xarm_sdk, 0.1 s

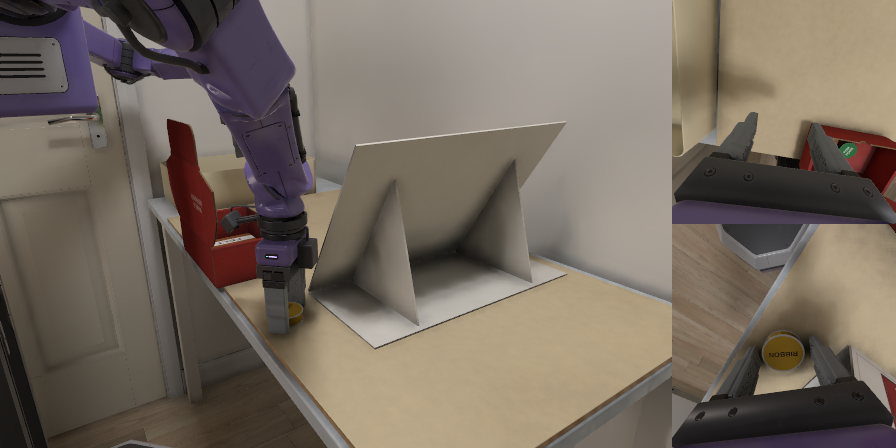R 321 -298 782, 0 0 -100, 70 71 0, 68. L 450 181 942, 9 1 -100, 2 -100 0, 70. Base. Camera 84 -839 1112, 49 81 -31, 85 -52 -2
right.set_servo_cartesian([320.9, -297.7, 782.3, -179.9, -0.1, 135.6])
right.set_gripper_position(614)
left.set_servo_cartesian([450.5, 180.6, 942.0, -179.7, -5.0, 0.8])
left.set_gripper_position(629)
base.move(0.0, 0.0, 0.0)

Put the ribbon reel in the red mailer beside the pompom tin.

right.set_servo_cartesian([320.9, -297.5, 782.3, -179.9, -0.1, 135.6])
right.set_gripper_position(587)
left.set_servo_cartesian([450.5, 180.7, 942.0, -179.7, -5.0, 0.8])
